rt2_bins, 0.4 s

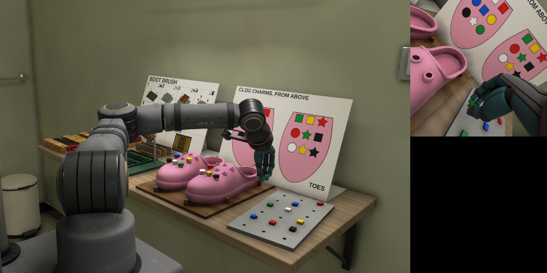R 585 20 69, 0 0 -100, 99 10 0, 10, tips 13 26 105, 20 50 106, 6 48 105. Base. Camera -238 -530 420, 71 67 -24, 69 -72 3

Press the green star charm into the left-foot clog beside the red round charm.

0 95 177 165 128 129 85 255 128 128 128 128 128 128 128 128 128 128 128 128
